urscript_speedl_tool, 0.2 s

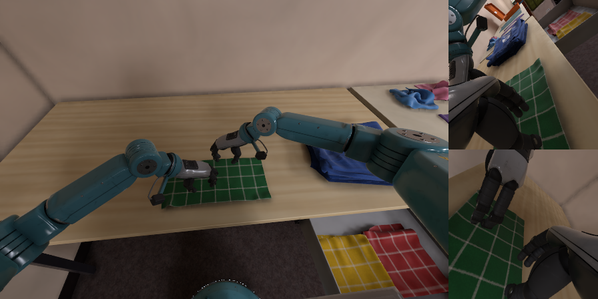R 5 488 381, -5 100 2, -97 -5 23, 42, tips 15 18 124, 21 75 125, 4 75 125. L -69 488 273, 5 100 3, -92 6 -40, 42, tips 15 -18 124, 21 -75 126, 4 -75 125. Base. Head -6 49. Camera 1330, 0 75 66, 100 0 0

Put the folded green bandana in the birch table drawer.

speedl(in_tool([-0.002, 0.079, 0.048, 0.11, 0.06, -0.59]), a=5) # right
rq_move(142) # right
set_thumb([0.000, 0.000, 0.000]) # right
set_index([0.000, 0.000, 0.000]) # right
set_middle([0.000, 0.000, 0.000]) # right
speedl(in_tool([0.017, -0.071, 0.045, -0.08, 0.04, 0.58]), a=5) # left
rq_move(143) # left
set_thumb([0.000, 0.000, 0.000]) # left
set_index([0.000, 0.000, 0.000]) # left
set_middle([0.000, 0.000, 0.000]) # left
set_base([0.000, 0.000, 0.00])
set_head([0.00, 0.00])
